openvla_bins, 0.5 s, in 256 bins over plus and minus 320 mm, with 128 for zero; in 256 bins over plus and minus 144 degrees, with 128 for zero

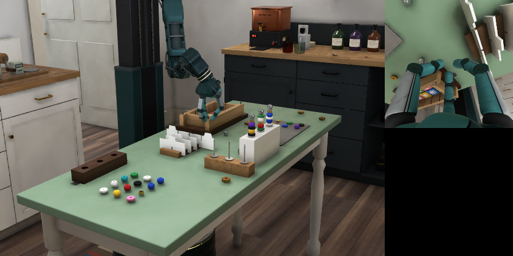R 60 -44 1921, -1 92 39, -99 -7 12, 23, tips 0 -20 153, 17 10 153, -17 10 153. Base. Camera 644, -2 -95 -30

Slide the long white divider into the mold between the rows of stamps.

105 138 114 129 167 140 39 128 128 128 128 128 128 128 128 128 128 128 128
